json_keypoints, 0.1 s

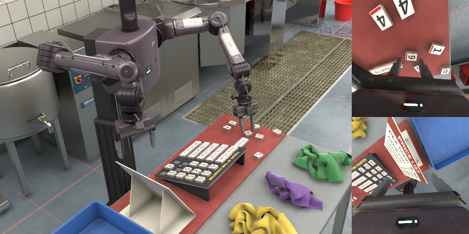R 289 -502 318, 0 0 -100, -68 -73 0, 110. L 554 123 48, 19 -20 -96, 74 68 0, 46. Base. Camera 852 -1497 1145, -32 78 -53, 94 35 -6
{"right": {"points": [289.7, -501.9, 438.1, 333.8, -454.4, 318.0, 244.8, -549.1, 318.2]}, "left": {"points": [531.1, 147.2, 162.8, 578.0, 145.1, 47.5, 529.4, 100.3, 47.5]}, "base": [0.0, 0.0, 0.000]}

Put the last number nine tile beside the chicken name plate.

{"right": {"points": [289.9, -501.6, 438.1, 333.9, -454.2, 317.9, 245.0, -548.9, 318.2]}, "left": {"points": [533.9, 147.0, 156.1, 581.0, 144.6, 40.9, 532.3, 99.8, 40.9]}, "base": [0.0, -0.2, 0.000]}
